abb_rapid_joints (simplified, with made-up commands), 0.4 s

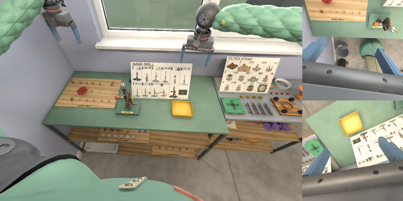R joints 97 33 -97 106 -86 85 -108, 738 -45 488, 0 0 -100, 0 100 0, 110. L joints 41 70 -20 107 81 -115 25, 664 588 559, 0 0 -100, 0 -100 0, 110. Torso joints 905. Base. Camera 136 21 896, 59 16 -79, 25 -97 0
T_ROB_R: MoveAbsJ [96.5,33.4,-97.3,106.1,-86.1,84.8,-107.8], v10, fine, tool0;
T_ROB_R: g_MoveTo 110.0;
T_ROB_L: MoveAbsJ [40.6,69.9,-20.2,106.7,80.6,-114.9,25.0], v10, fine, tool0;
T_ROB_L: g_MoveTo 110.0;
Set_torso [904.6];
Set_base [0.0,0.0,0.0];

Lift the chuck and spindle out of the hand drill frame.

T_ROB_R: MoveAbsJ [93.7,31.9,-95.9,104.0,-82.6,82.9,-104.3], v100, fine, tool0;
T_ROB_R: g_MoveTo 70.0;
T_ROB_L: MoveAbsJ [40.6,69.9,-20.1,107.0,80.7,-114.9,25.2], v10, fine, tool0;
Set_base [0.3,0.2,0.0];
